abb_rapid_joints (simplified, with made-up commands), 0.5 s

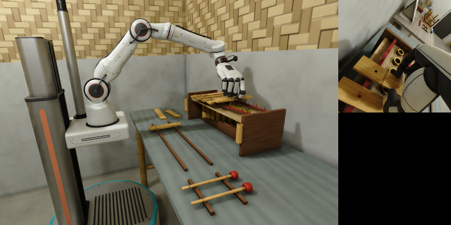R joints 6 35 74 -63 84 73, 716 -201 193, 0 0 -100, 0 -100 0, 19, tips 25 39 155, 25 94 156, 9 64 89, -14 61 80, -31 59 72. Torso joints 418. Base. Camera 111 -1031 434, 28 91 -29, 95 -31 -4
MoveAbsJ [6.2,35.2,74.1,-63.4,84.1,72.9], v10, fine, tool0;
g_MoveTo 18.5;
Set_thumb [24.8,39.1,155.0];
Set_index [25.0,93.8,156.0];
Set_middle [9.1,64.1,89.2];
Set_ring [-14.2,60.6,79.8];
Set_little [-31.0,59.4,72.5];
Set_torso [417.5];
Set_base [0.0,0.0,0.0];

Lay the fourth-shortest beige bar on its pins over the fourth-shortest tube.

MoveAbsJ [6.2,35.8,75.1,-63.1,82.5,74.6], v30, fine, tool0;
g_MoveTo 3.4;
Set_thumb [27.1,61.2,145.9];
Set_index [28.2,73.9,146.7];
Set_middle [9.2,64.1,89.1];
Set_ring [-14.6,60.8,79.8];
Set_little [-30.2,59.0,73.0];
Set_base [0.1,-0.2,0.0];
